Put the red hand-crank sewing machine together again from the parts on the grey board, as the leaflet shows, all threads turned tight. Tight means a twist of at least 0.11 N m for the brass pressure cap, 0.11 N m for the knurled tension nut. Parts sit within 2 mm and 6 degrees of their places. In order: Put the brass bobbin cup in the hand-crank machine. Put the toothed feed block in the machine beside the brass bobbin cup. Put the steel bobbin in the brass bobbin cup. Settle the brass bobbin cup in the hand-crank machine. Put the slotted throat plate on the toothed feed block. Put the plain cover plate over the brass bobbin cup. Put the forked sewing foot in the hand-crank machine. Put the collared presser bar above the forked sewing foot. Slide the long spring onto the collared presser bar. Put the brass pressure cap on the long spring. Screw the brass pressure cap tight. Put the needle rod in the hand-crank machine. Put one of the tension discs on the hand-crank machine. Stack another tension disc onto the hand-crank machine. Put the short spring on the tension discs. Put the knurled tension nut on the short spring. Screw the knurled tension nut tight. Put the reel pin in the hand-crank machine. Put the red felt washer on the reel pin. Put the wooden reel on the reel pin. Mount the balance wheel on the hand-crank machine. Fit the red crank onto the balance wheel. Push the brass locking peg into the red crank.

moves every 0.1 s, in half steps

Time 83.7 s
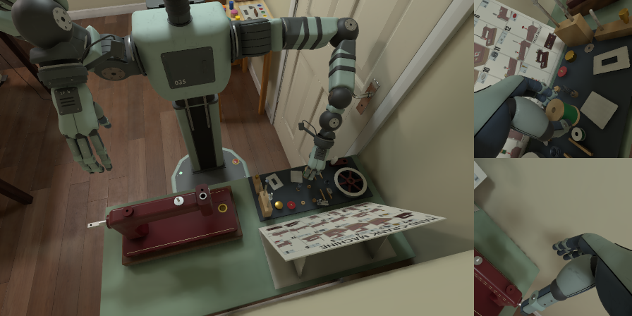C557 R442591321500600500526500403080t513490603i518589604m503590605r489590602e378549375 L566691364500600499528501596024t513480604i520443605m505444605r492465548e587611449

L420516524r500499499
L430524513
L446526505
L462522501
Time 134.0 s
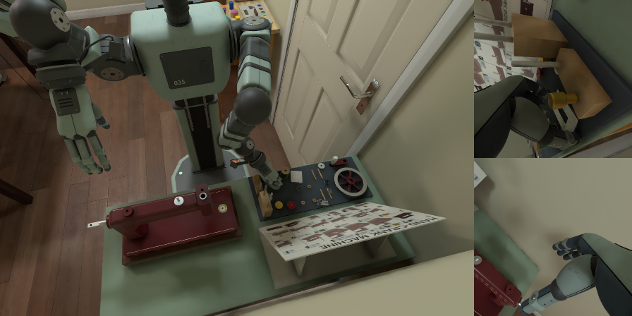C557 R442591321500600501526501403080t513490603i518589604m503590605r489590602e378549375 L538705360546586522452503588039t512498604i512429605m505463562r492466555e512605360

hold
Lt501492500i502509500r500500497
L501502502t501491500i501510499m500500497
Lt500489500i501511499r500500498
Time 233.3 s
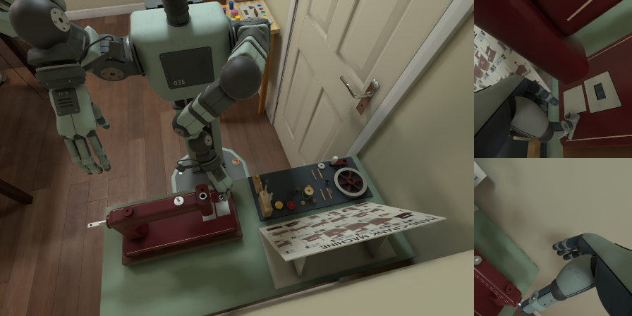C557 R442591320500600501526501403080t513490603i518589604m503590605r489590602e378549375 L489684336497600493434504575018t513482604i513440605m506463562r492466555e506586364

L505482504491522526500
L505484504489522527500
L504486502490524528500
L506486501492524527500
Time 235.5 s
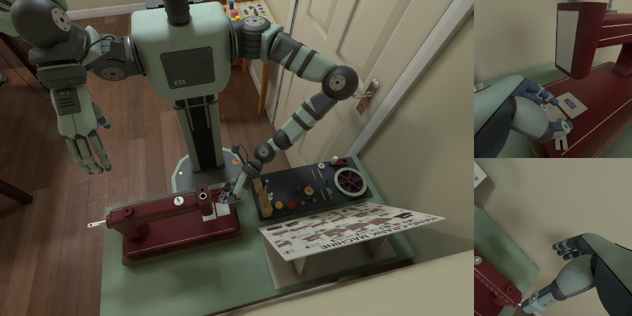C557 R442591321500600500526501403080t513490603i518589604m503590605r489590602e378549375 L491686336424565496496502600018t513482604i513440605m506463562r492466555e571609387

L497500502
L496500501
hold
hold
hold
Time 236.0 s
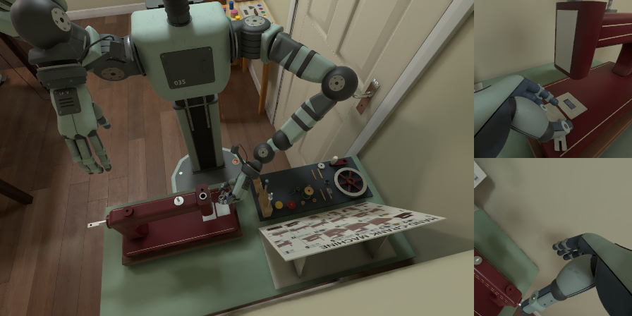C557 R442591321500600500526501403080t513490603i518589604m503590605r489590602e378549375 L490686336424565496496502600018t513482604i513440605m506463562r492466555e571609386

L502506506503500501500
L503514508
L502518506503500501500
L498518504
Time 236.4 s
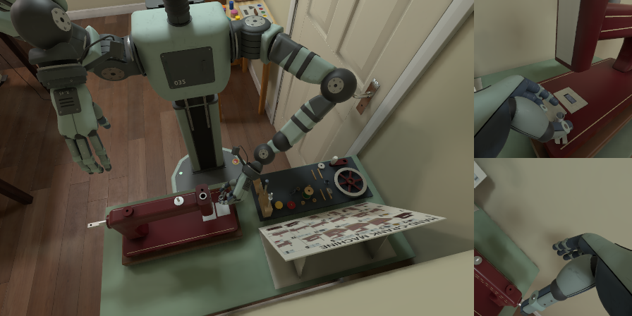C557 R442591321500600500526501403080t513490603i518589604m503590605r489590602e378549375 L491689337424565497496500600018t513482604i513440605m506463562r492466555e571611386

L498516501
L500512500
L499506503
hold
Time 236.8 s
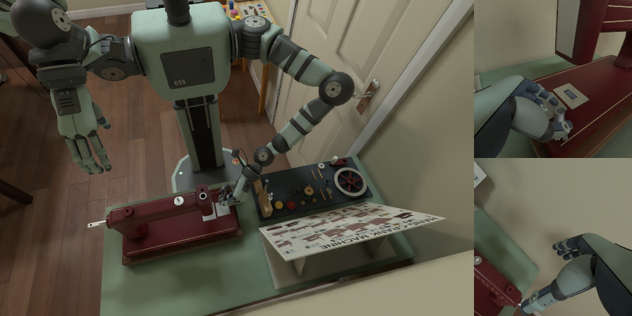C557 R442591321500600500526501403080t513490603i518589604m503590605r489590602e378549375 L491692337424565497496500600018t513482604i513440605m506463562r492466555e570613385

hold
Lt500497500i500502500
Lt500496500i500503500
Lt500496500
Lt500496500i500503500
Lt500497500i500503500
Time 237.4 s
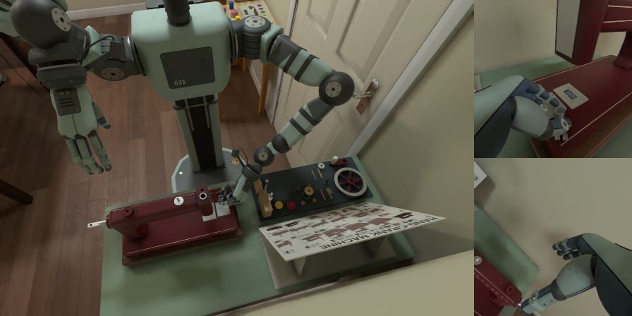C557 R442591321500600500526501403080t513490603i518589604m503590605r489590602e378549375 L491692337424565497496500600012t513478604i513442605m506463562r492466555e570613385

Lt500497500
Lt500497500i500503500
Lt500497500i500503500
Lt500497500i500503500
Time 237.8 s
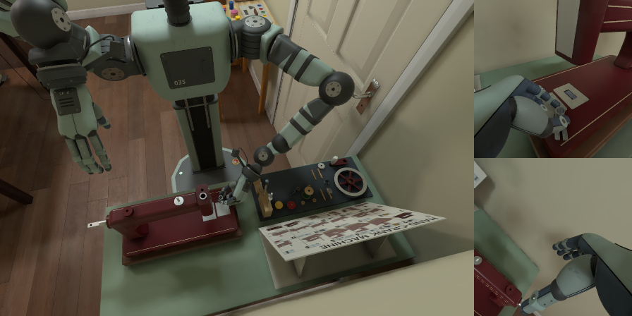C557 R442591321500600500526501403080t513490603i518589604m503590605r489590602e378549375 L491691337424565497496500600007t513474604i513446605m506463562r492466555e570613385

Lt500497500i500503500
Lt499497500i500503500
Lt499497500i500503500
Li500500501
Lt500498499i500502499m500500499
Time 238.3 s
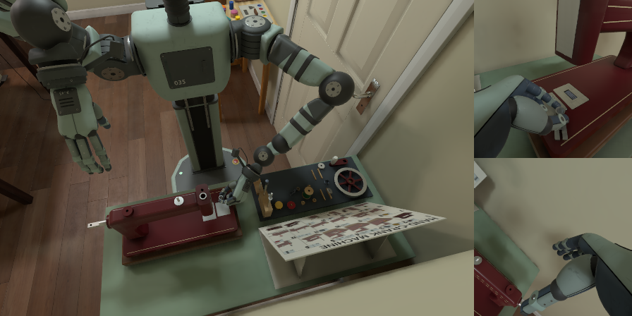C557 R442591321500600500526501403080t513490603i518589604m503590605r489590602e378549375 L491691337424565497496500600003t512471605i513448606m506463562r492466555e570613385

Lm500500498r500500499
Lt501497500i501505499r500499498
Lt501497500i501504500m500500498
hold
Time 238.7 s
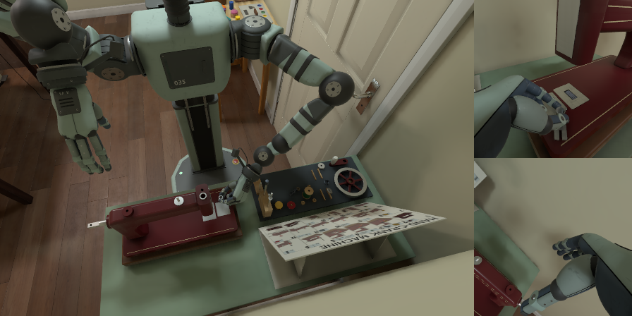C557 R442591321500600500526501403080t513490603i518589604m503590605r489590602e378549375 L491691337424565497496500600003t513471605i513449606m506463560r492466553e570613385

Lt500496499i500503499r500500499
Lt500494498i500506498m500500498r500500499
Lt500493498r500500498
Li501507498m500500497r500500498
Lr500500498
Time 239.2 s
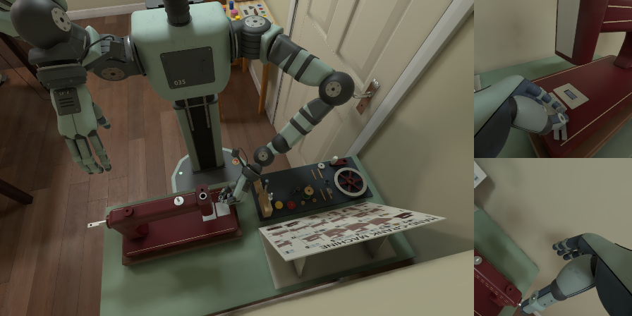C557 R442591321500600500526501403080t513490603i518589604m503590605r489590602e378549375 L491691337424565497496500600002t513471605i513449605m506463557r492466551e570613385

Lt501493498m500500498r500499498
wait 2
L499490503500498500500
L498480501500496500500
L497476499500490500500
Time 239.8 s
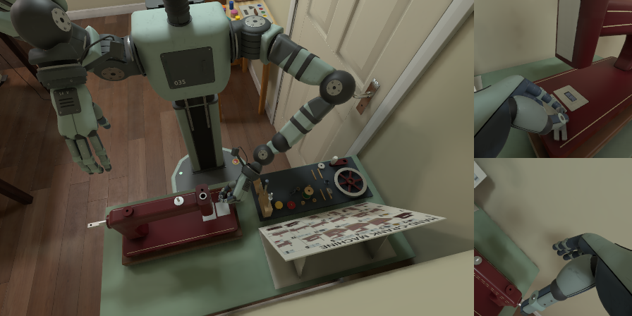C557 R442591321500600500526501403080t513490603i518589604m503590605r489590602e378549375 L491690337424565496494500600002t513471605i513449605m506463556r492465549e570612386

L496476498500484500500
L493478490500480500500
L490484485499474498500e493508493
L488492482499470498500
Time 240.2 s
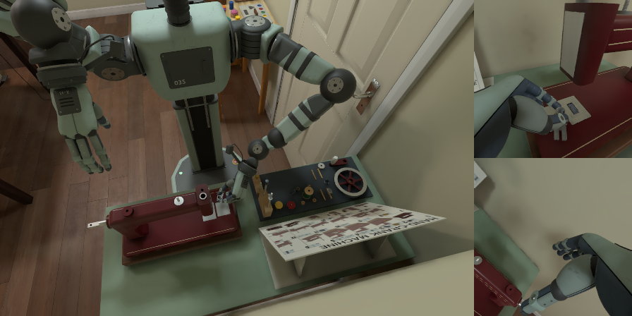C557 R442591321500600500526500403080t513490603i518589604m503590605r489590602e378549375 L489685334426565484479500598002t513471605i513449605m506463556r492465549e570611385

L486500478500468500500
L486506478500468500500
L487510480499470498500
L488512482499474498500
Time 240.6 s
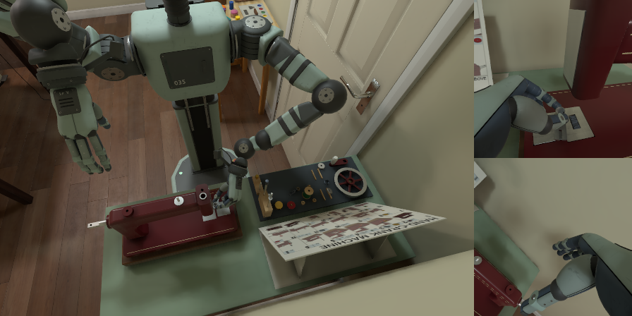C557 R442591321500600500526501403080t513490603i518589604m503590605r489590602e378549375 L487686328432565467456500590002t513471605i513449605m506463556r492465549e564617380

L489512483500478500500
L490510485500482500500
L491508487499486498500
hold
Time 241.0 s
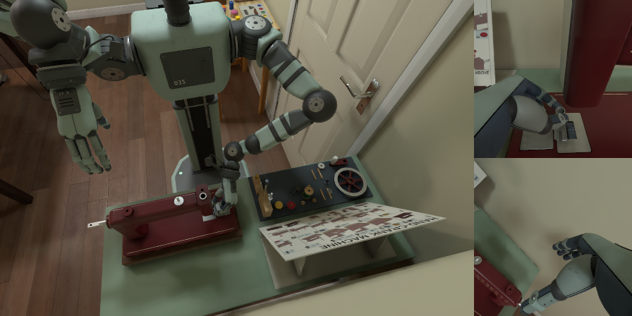C557 R442591321500600500526501403080t513490603i518589604m503590605r489590602e378549375 L485689324438566457444501583002t513471605i513449605m506463556r492465549e559621376

L500500500
hold
hold
hold
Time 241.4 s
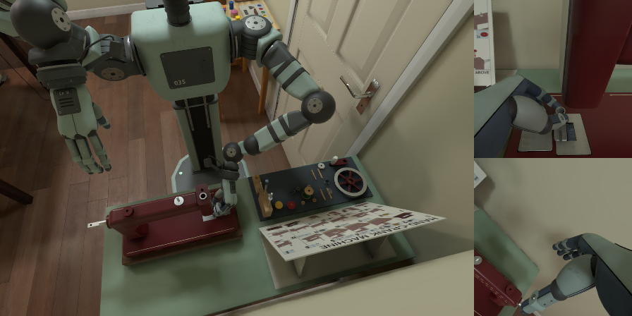C557 R442591321500600500526501403080t513490603i518589604m503590605r489590602e378549375 L485689324438566457444501583002t513471605i513449605m506463556r492465549e559621376

hold
L498500501
L494502499498498501500
L492504498
L493504497497498499500
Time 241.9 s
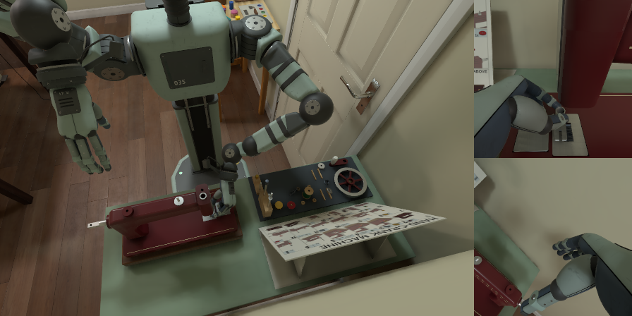C557 R442591321500600500526501403080t513490603i518589604m503590605r489590602e378549375 L483690323438565456443501582002t513471605i513449605m506463556r492465549e557622376

L492502496
L492502498500498500500
L492502498500496500500
L493504497497498499500
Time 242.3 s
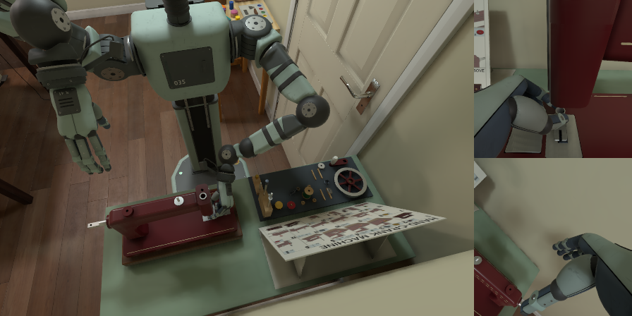C557 R442591321500600500526501403080t513490603i518589604m503590605r489590602e378549375 L482691321439565454441502581002t513471605i513449605m506463556r492465549e555624374

L496504498497498499500
L498504501
L498504501
L499504503
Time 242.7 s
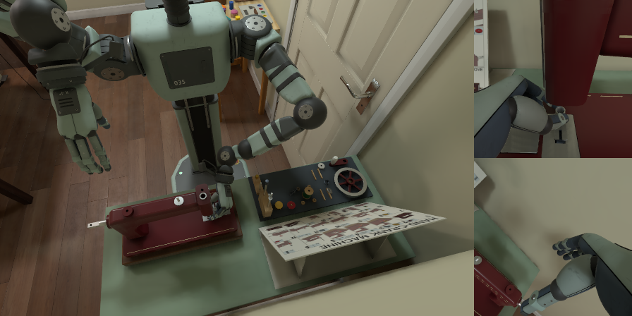C557 R442591321500600500526501403080t513490603i518589604m503590605r489590602e378549375 L481692321440565453441503580002t513471604i513449605m506463556r492465549e553624373

hold
L501500502
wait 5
L499500503t500494498m500500499
Lt500497499i501503499
Lt500501500i500499500m500500501
Lm500500501
Lt500501500
Lt500501500i500499500
Lt500502500i500498500
Lt500506500i500495500r500500501
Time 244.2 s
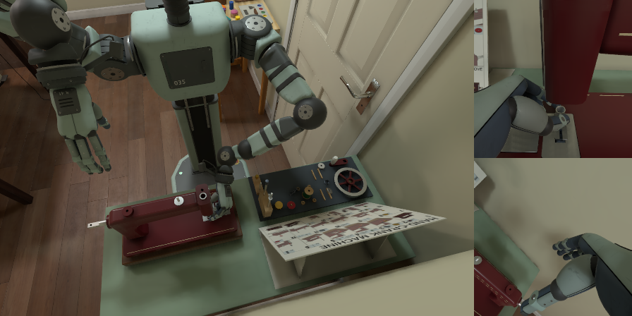C557 R442591321500600501526501403080t513490603i518589604m503590605r489590602e378549375 L481692321440565453441503580006t513473605i513447606m506463556r492465549e553625373

Lm500501503r500501503
Lt499504500i499497500m500500504r500501504
Lm500500504r500501504
L506492506r500501503
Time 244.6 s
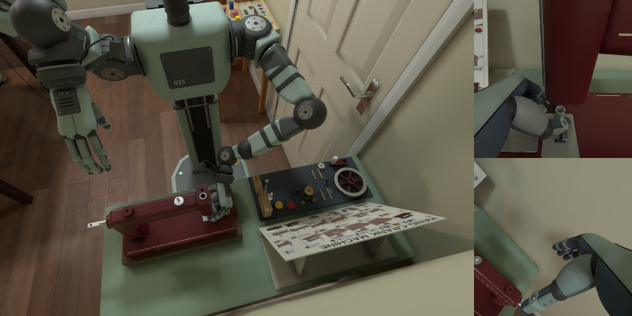C557 R442591321500600500526501403080t513490603i518589604m503590605r489590602e378549375 L481692321440565453441503581012t513478605i512443606m506463560r492466554e553625373

L513484513m499500502
L523476521i500501500r500500501
L531466525r500500501
L533464528m500500501
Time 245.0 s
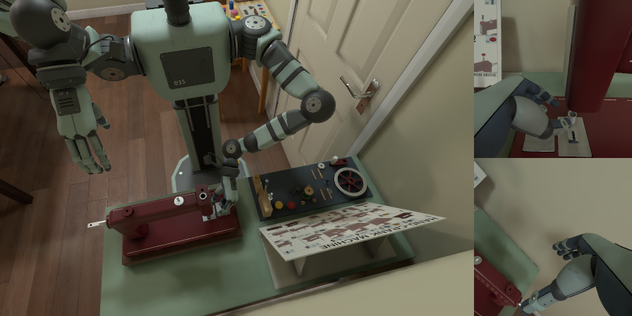C557 R442591321500600500526501403080t513490603i518589604m503590605r489590602e378549375 L487686325440565453441503580012t513478605i512443606m505464562r492466555e558619375

L532468527
L521478517
L507490507
hold
